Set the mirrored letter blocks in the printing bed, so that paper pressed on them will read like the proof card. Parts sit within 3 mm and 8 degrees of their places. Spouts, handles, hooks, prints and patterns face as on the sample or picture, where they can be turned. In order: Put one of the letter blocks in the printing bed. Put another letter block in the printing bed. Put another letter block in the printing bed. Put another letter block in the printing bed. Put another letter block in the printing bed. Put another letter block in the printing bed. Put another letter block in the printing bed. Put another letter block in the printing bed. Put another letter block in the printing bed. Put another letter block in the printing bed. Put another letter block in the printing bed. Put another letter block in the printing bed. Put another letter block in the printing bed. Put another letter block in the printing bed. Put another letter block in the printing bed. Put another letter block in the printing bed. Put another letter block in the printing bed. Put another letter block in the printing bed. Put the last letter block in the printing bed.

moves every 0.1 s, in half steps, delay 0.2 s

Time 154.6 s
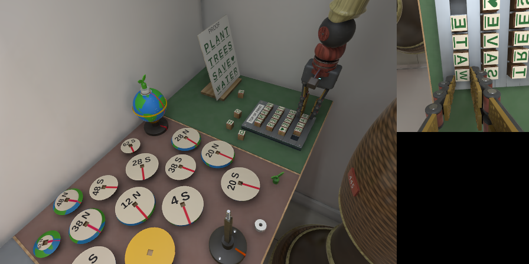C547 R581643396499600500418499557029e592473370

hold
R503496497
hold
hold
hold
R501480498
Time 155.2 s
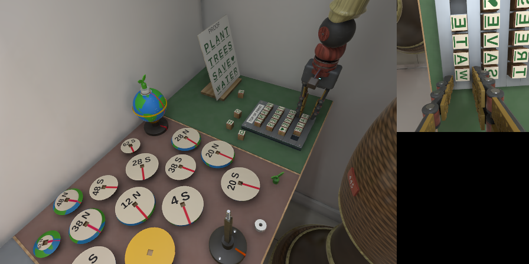C547 R581643396499600501418499557029e592472370

R498464499
R491460507500498500500
R479470518498496499500
R455480541498492499500
R434486559500488500500
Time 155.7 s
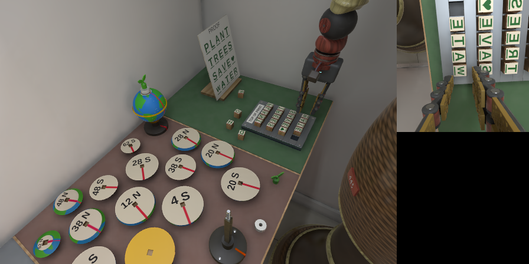C547 R579636398499600500417499556029e592468368

R419490570500486500500
R413492572500486500500
R413494574500484500500
R415496573500484500500
R415496573501486503500
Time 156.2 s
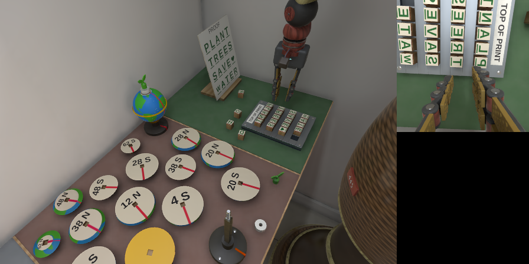C547 R556635418501600499410501544029e581473373

R415498573501486503500
R418500572502486501500
R425504564502486501500
R444506548502490501500
R466506528501494503500
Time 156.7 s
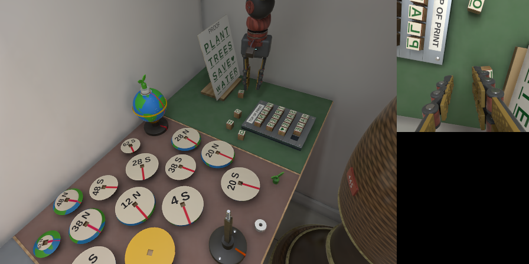C547 R537636435501600499406501534029e571484381

R488502510
hold
hold
R501498496
hold
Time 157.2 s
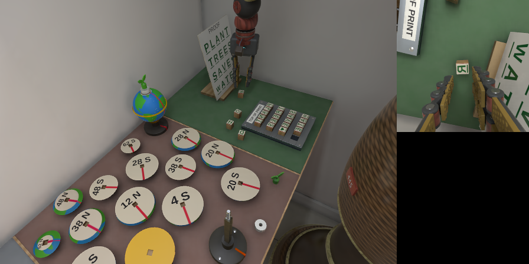C547 R532637439500600500405500531029e568487382

hold
R501510498
R501524496
R501532496
R501526498500500500485
